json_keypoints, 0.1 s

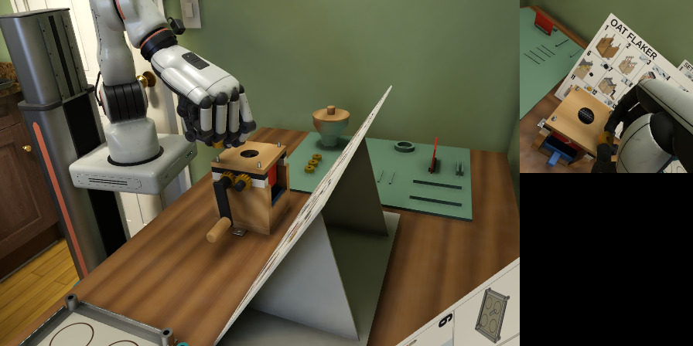R 491 -345 168, 0 1 -100, 99 -15 0, 9, tips 24 44 154, 25 85 156, 9 63 95, -14 58 85, -31 58 76. Base. Camera 763 -973 463, -26 85 -46, 96 27 -6
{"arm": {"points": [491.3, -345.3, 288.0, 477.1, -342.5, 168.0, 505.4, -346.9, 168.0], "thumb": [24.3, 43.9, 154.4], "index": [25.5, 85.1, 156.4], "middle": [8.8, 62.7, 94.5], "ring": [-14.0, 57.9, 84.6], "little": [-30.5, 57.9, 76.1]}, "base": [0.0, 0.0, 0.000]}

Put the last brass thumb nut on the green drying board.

{"arm": {"points": [508.3, -318.4, 298.4, 498.3, -316.4, 178.5, 518.0, -319.4, 178.4], "thumb": [24.3, 48.0, 153.4], "index": [26.1, 81.4, 154.7], "middle": [8.8, 63.0, 92.8], "ring": [-14.0, 59.7, 83.5], "little": [-30.0, 57.9, 75.6]}, "base": [-0.1, 0.2, 0.000]}
